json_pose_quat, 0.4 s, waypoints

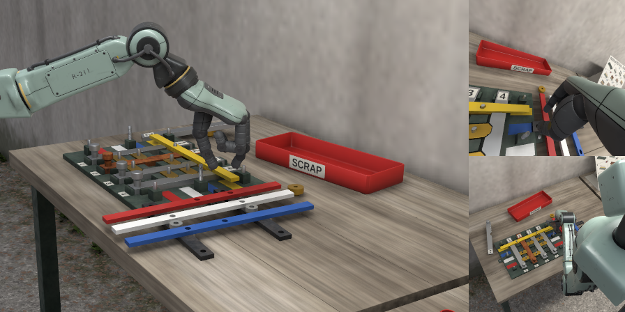R 571 -288 67, 8 3 -100, 80 -60 4, 11, tips 19 35 148, 21 78 150, 8 52 89, -14 49 79. Base. Camera -262 -1365 501, 59 75 -30, 78 -62 1
{"arm": {"position": [0.571, -0.288, 0.067], "rotation": [0.003, 0.894, 0.445, 0.043], "gripper": 0.011, "thumb": [0.019, 0.035, 0.148], "index": [0.021, 0.078, 0.150], "middle": [0.008, 0.052, 0.089], "ring": [-0.014, 0.049, 0.079]}, "base": [0.000, 0.000, 0.000]}

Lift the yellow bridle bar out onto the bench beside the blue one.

{"arm": {"position": [0.612, -0.235, 0.061], "rotation": [0.015, 0.768, 0.640, 0.018], "thumb": [0.019, 0.035, 0.149], "index": [0.021, 0.077, 0.150], "middle": [0.007, 0.052, 0.089]}}
